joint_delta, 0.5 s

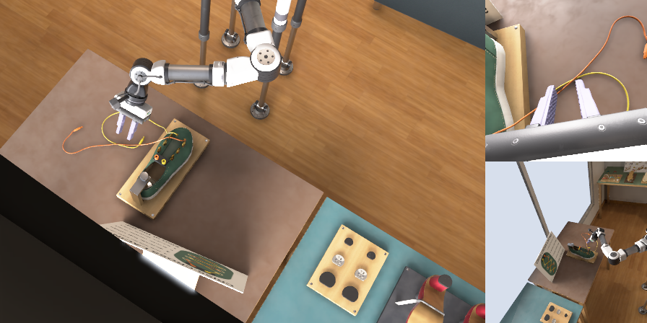R joints -50 87 96 113 130 71 -69, 827 -47 58, 61 1 -80, -2 -100 -3, 30. Torso joints 626. Base. Camera 1322 504 1699, -34 -10 -93, -48 87 8

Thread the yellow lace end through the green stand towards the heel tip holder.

R426457549553649486425500 T502
